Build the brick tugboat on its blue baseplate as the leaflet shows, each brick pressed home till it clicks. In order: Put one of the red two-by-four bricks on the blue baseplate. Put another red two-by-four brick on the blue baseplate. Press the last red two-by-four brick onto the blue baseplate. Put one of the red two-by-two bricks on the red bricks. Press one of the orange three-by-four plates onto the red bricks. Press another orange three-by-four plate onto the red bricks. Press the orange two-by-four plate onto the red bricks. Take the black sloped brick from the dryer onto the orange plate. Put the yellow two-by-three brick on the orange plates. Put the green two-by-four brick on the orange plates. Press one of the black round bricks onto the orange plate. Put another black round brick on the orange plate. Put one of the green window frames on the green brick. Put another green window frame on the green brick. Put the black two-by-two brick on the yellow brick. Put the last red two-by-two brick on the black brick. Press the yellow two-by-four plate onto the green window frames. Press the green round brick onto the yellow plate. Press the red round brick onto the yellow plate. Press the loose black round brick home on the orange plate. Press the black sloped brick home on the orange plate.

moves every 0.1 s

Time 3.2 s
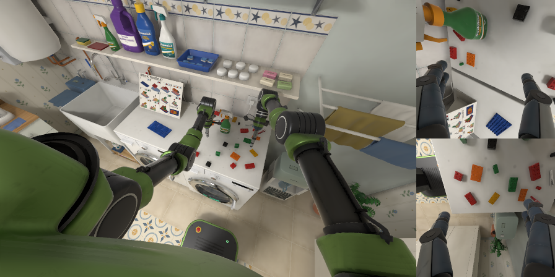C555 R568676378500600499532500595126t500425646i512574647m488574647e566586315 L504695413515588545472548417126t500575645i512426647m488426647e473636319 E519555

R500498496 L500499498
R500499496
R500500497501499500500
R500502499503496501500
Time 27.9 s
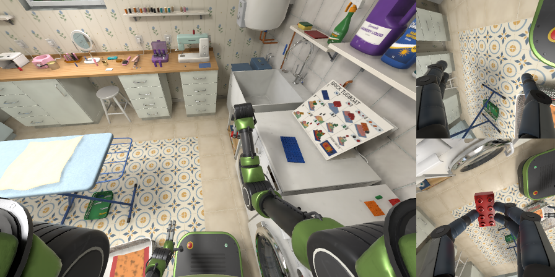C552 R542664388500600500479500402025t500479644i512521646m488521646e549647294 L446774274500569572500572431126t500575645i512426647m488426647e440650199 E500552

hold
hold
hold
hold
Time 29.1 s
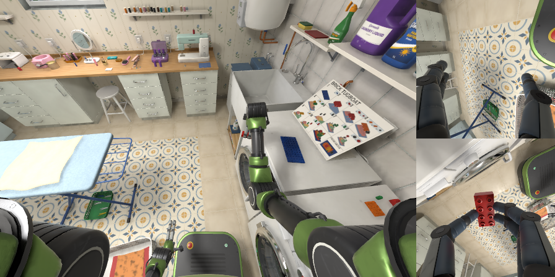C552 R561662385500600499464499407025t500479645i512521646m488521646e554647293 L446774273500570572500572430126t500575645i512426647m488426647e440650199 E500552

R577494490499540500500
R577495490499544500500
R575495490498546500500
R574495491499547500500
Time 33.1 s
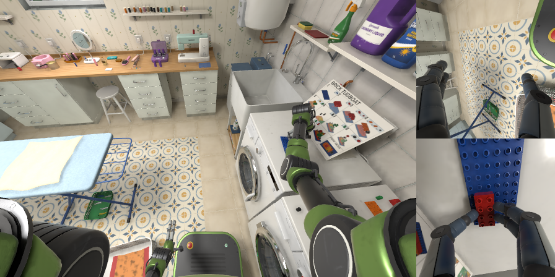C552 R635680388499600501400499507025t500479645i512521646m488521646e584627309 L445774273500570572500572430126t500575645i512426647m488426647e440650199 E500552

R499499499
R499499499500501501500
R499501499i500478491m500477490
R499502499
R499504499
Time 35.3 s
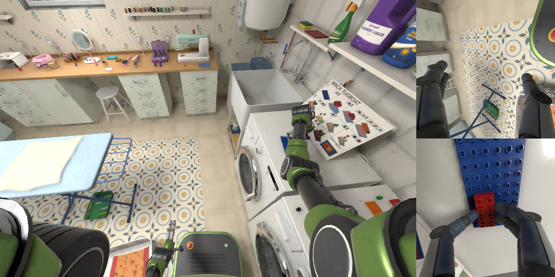C552 R635682388498600501400498508025t500479644i512521645m488521645e584627310 L445774273500570572500572430126t500575645i512426647m488426647e440650199 E500552

R499499499t500507498i500494499m500494499
Rt500499500i500501500m500501500
Rt500498500i500502500m500502500
Rt500497500i500503500m500503500
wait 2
Rt500499500i500502500m500502500
Rt500498500i500502500m500503500
Rt500497501i500503500
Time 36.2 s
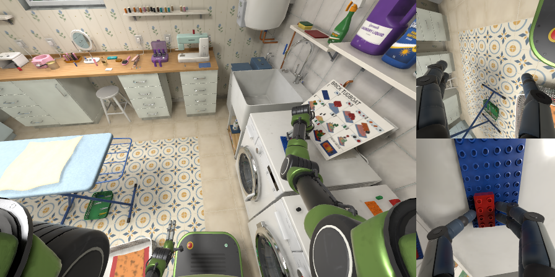C552 R635682388498600501400498508035t500474644i512526646m488526646e584627310 L445774273500570572500572430126t500575645i512426647m488426647e440650199 E500552

R499498499
R499495499m500501501
R499490499i500501501
R500484499
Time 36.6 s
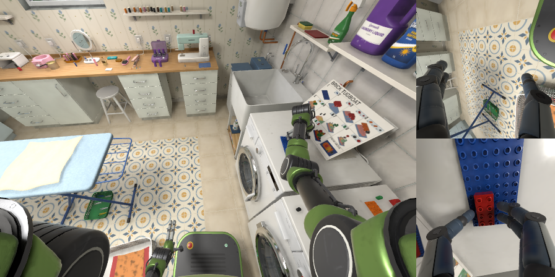C552 R634680388498600501400498508039t500472645i512528646m488528647e584627310 L445774273500570572500572430126t500575645i512426647m488426647e440650198 E500552

R500478499t500499500
R500472499
R499470499
R499478499
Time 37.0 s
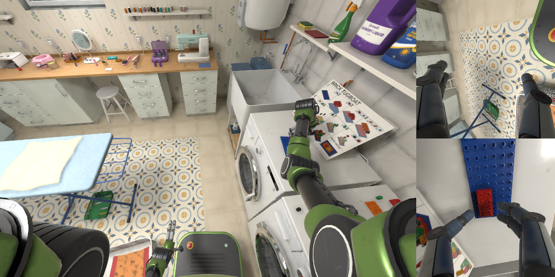C552 R635673388498600501400498508040t500471645i512528647m488528647e584627310 L445774273500570572500572430126t500575645i512426647m488426647e440650199 E500552

R499488499
hold
hold
hold
hold
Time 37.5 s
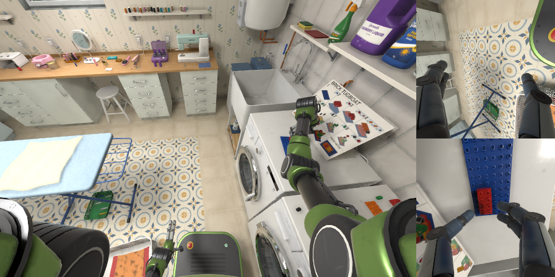C552 R635670388498600501400498508040t500471645i512528647m488528647e585626310 L445774273500570572500572430126t500575645i512426647m488426647e440650198 E500552

B506499500
B517498501
B529497501
B540496501
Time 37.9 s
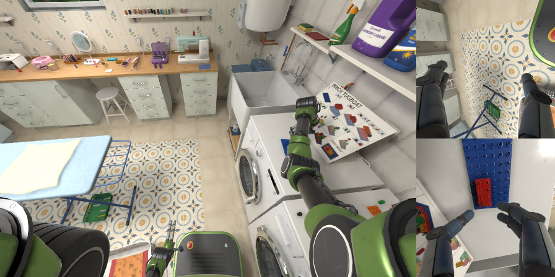C552 R635669389498600501400498508040t500471645i512528647m488528647e585626313 L446774275500569572500572431126t500575645i512426647m488426647e440651201 E500552

B549495501
B556495502
B559495502
B559494502
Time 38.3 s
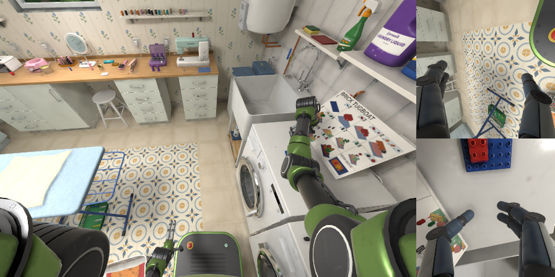C552 R635670388498600501400498508040t500471645i512528647m488528647e584626307 L445774273500570572500572430126t500575645i512426647m488426647e439650195 E500552

B557494502
B553495501
B547496501
B538496501
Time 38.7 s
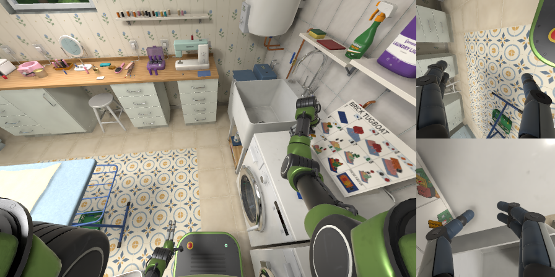C552 R635670387498600501400498508040t500471645i512528647m488528647e584626307 L445774272500570572500572430126t500575645i512426647m488426647e439650195 E500552

B526497501
B514498500
hold
hold
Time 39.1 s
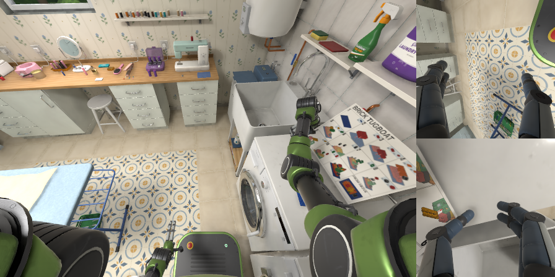C552 R635670387498600501400498508040t500471645i512528647m488528647e584627309 L445774272500570572500572430126t500575645i512426647m488426647e440650198 E500552

hold
hold
hold
hold
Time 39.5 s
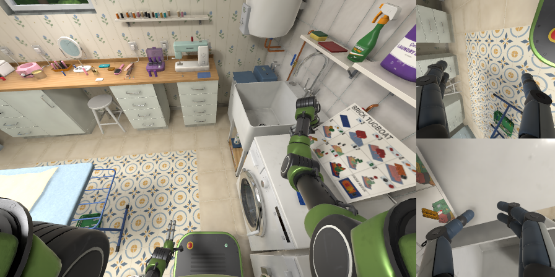C552 R635670388498600501400498508040t500471645i512528647m488528647e585626310 L445774273500570572500572430126t500575645i512426647m488426647e440650198 E500552

hold
hold
hold
hold
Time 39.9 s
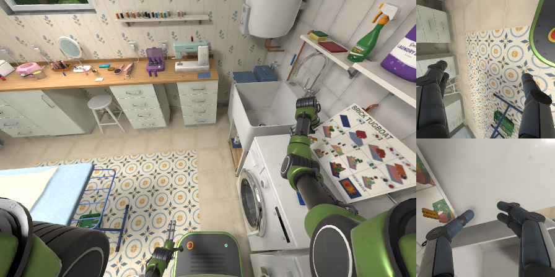C552 R635670388498600501400498508040t500471645i512528647m488528647e585626310 L445774273500569572500572431126t500575645i512426647m488426647e440650199 E500552

hold
R502487488t500495501i500505500m500505500
R506477474500501500500t500487501i500513500m500514500
R512477452500506500500t500482500i500518500m500519500
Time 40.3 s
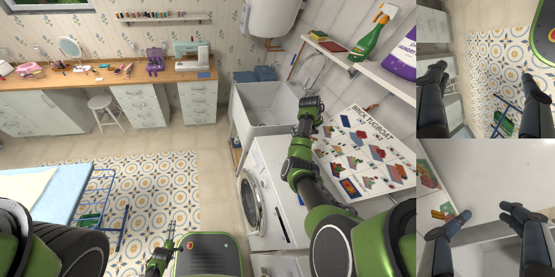C552 R636666383498600501400498509055t500463646i512535647m488535647e585628308 L445774273500570572500572430126t500575645i512426647m488426647e440650198 E500552

R515487435500511500500
R518498422500516500500
R519503418499518500500
R520506417499521500500
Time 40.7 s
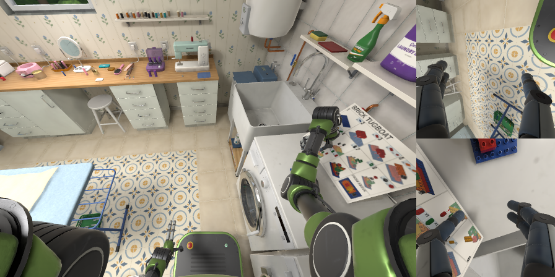C552 R642665358498600502403498526077t500452645i512546647m488547647e585640295 L445774273500570572500572430126t500575645i512426647m488426647e440650199 E500552

R520506417499522500500
R520506416500523499500
R521506416500523497500
R522506416501522495500
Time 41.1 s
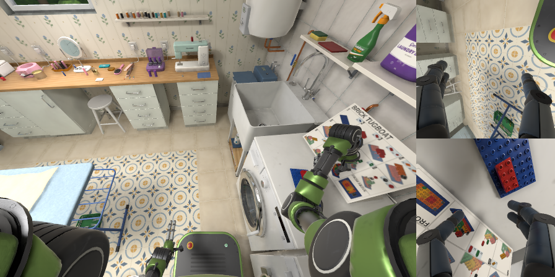C552 R649667331501600503414499550077t500452645i512546647m488547647e585649280 L445774274500570572500572430126t500575645i512426647m488426647e440650199 E500552

R523506417501522494500
R524505418501523494500
R526505419500524495500
R530506420500524496500
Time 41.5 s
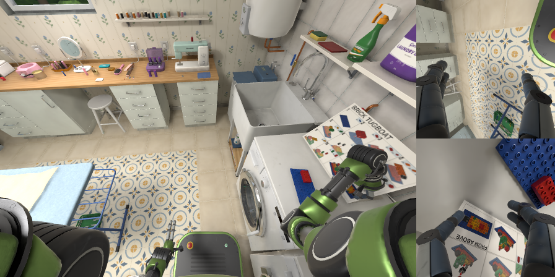C552 R658669303508600504430503571077t500452645i512547647m488547647e583654267 L445774274500570572500572430126t500575645i512426647m488426647e440650199 E500552

R533506421499525498500
R538506424499525499500
R542505427499525500500
R548505431500525501500
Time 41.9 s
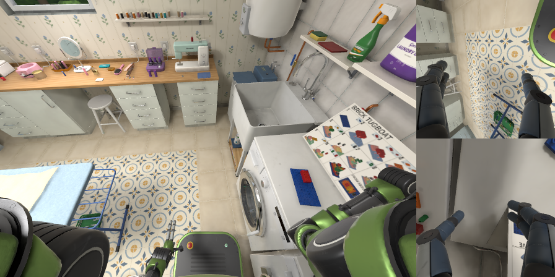C552 R671671278509600501454503589077t500452645i512547647m488547647e587655260 L445774274500569572500572431126t500575645i512426647m488426647e440650199 E500552

R553505434500525503500
R558504438501525504500
R561504440501524505500
R563503443501521506500
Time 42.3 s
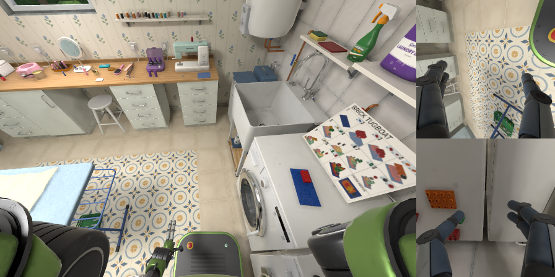C552 R691673257504600501481500598077t500452645i512547647m488547647e604647256 L445774274500569572500572431126t500575645i512426647m488426647e440650199 E500552

R563501446500517506500
R558499453500511504500
R551498460
R541499469
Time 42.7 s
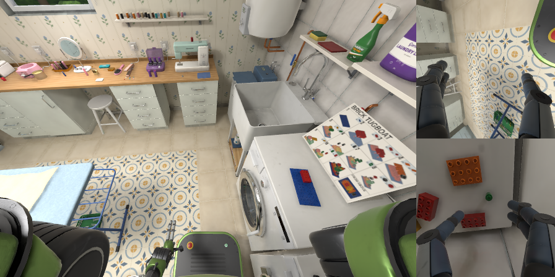C552 R710674241498600501494499600077t500452645i512547647m488547647e623632251 L445774274500569572500572431126t500575645i512426647m488426647e439650199 E500552

R534499475
R526499481
R521498486
R513499492
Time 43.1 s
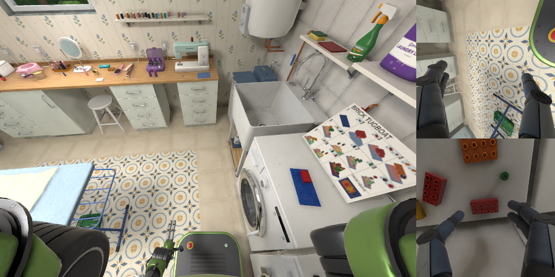C552 R719674234499600501494499600077t500452645i512547647m488547647e632622247 L445774274500569572500572431126t500575645i512426647m488426647e439650199 E500552

hold
hold
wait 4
R499499501
hold
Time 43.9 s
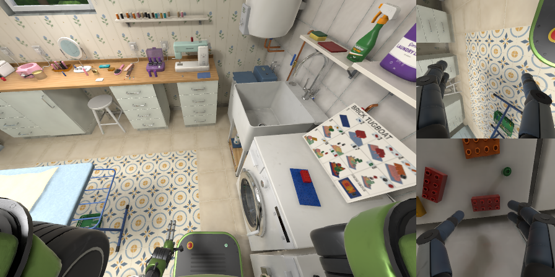C552 R720674234499600501493499600077t500452645i512547647m488547647e633620247 L445774274500569572500572431126t500575645i512426647m488426647e439650199 E500552

hold
R499511501500500499500
R499522501
R499528501499499499500
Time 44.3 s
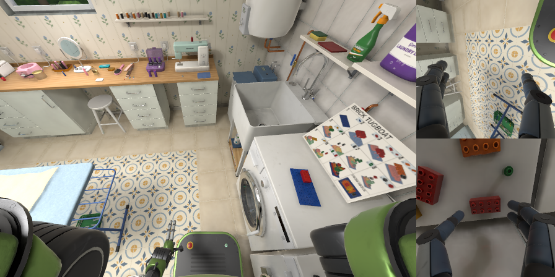C552 R720678234500600500493500600077t500452645i512547647m488547647e633620247 L445774274500569572500572431126t500575645i512426647m488426647e439650199 E500552

R499522500
R499513500
hold
hold
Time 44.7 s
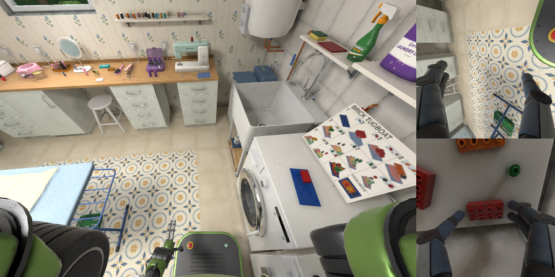C552 R720683234500600500493500600077t500452645i512547647m488547647e633620247 L445774274500569572500572431126t500575645i512426647m488426647e439650199 E500552

hold
Rt500505500i500496500m500496500
Rt500512500i500489500m500489500
Rt500512500i500489500m500489500
Rt500511500i500488500m500488500
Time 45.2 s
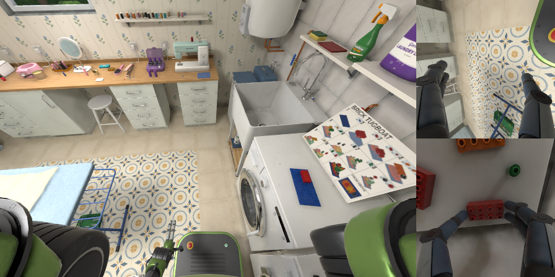C552 R720683234500600500493500600061t500461645i512539647m488539647e633620247 L445774274500569572500572431126t500575645i512426647m488426647e439650199 E500552

Rt500505499i500496499m500497499
Rt500517497i500488498m500489498
Rt500528492i500480496m500481496
Rt500529491i500478495m500478495
Rt500530491i500475494m500475495
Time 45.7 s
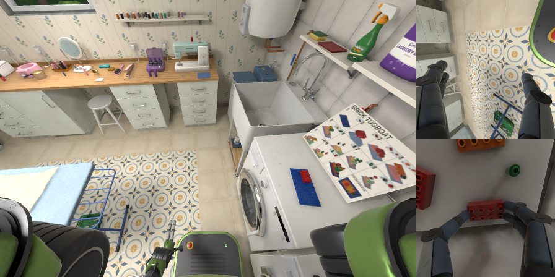C552 R721683234500600500493500600058t500464645i512538647m488538647e633620247 L445774274500569572500572431126t500575645i512426647m488426647e439650199 E500552

R499496500i500474494
R499492500
R499485500
R498479500
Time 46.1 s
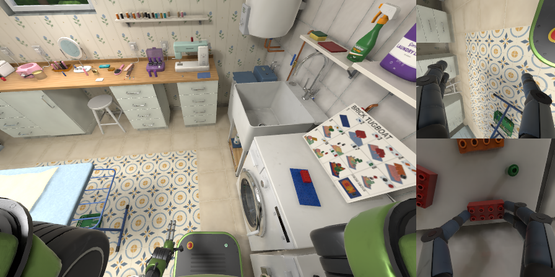C552 R721681234500600500493500600057t500464645i512538647m488538647e633621247 L445774274500569572500572431126t500575645i512426647m488426647e439650199 E500552

R499473500
R499472500
R499478500
hold
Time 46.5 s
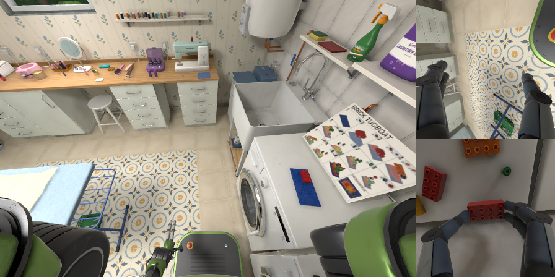C552 R721673234501600500493500600057t500464645i512538647m488538647e633621247 L445774274500569572500572431126t500575645i512426647m488426647e439650199 E500552

hold
hold
R486496513500501500500
R472494526500503499500
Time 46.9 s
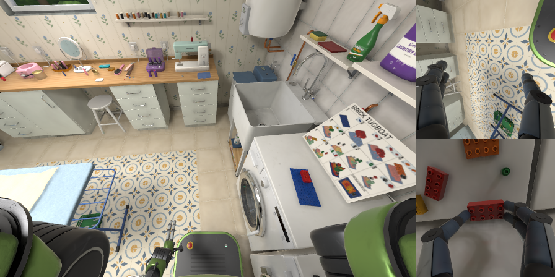C552 R720672234500600500493500600057t500464645i512538647m488538647e632621248 L445774274500569572500572431126t500575645i512426647m488426647e439650199 E500552

R458494541500508493500
R450496547500513485500
R446498550503516474500
R444499549506516466500
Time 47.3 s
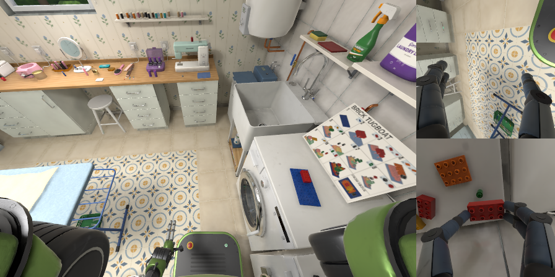C552 R705670249515599499505500600057t500464645i512538647m488538647e616639253 L445774274500570572500572430126t500575645i512426647m488426647e439650199 E500552

R446499546513518463500
R449499542520521464500
R456499536528524470500
R462500531534526475500
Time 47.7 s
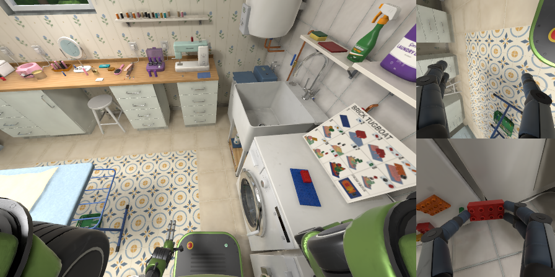C552 R690669264555583508523475594057t500464645i512538647m488538647e588655253 L445774274500570572500572430126t500575645i512426647m488426647e440650199 E500552

R469500526538528482500
R473501523540528487500
R477500520541529493500
R479500518541529498500
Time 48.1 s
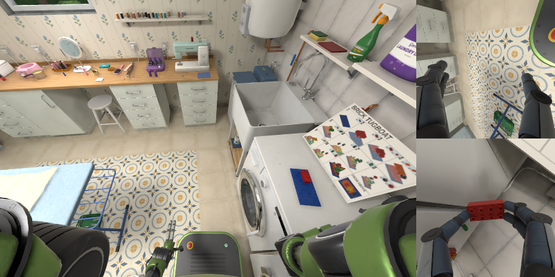C552 R680669273574564520541433562057t500464645i512538647m488538647e573660249 L445774274500569572500572431126t500575645i512426647m488426647e440650199 E500552

R482499516541529503500
R483499516540528507500
R484499515540528511500
R484499515539528515500
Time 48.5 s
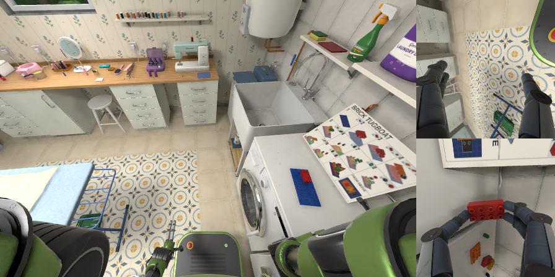C552 R675669279578558522558419508057t500464645i512538647m488538647e567661247 L445774274500569572500572431126t500575645i512426647m488426647e440650199 E500552

R484499515538528519500
R484498515536527522500
R483498516534526525500
R482497518532525529500
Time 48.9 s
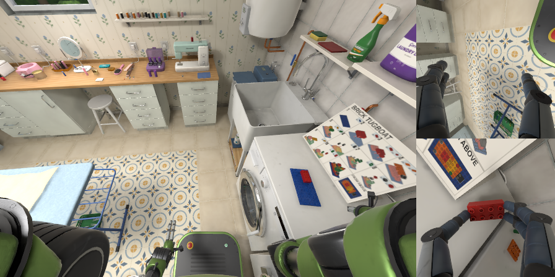C552 R669669284571566524569443456057t500464645i512538647m488538647e567661246 L445774274500569572500572431126t500575645i512426647m488426647e440650199 E500552

R479497521528525533500
R476497525524524536500
R471497531517523539500
R465497537511522542500
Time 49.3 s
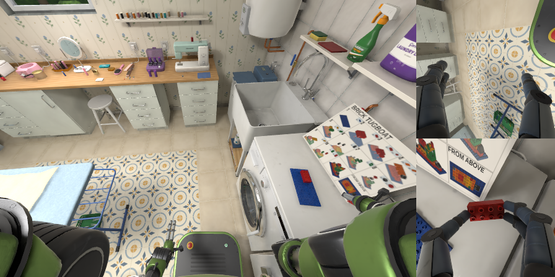C552 R661668293548583529565488425057t500464645i512538647m488538647e571660247 L445774274500569572500572431126t500575645i512426647m488426647e440650199 E500552

R457496546501523542500
R450496553491525539500
R445496558484529533500
R442497560481534525500
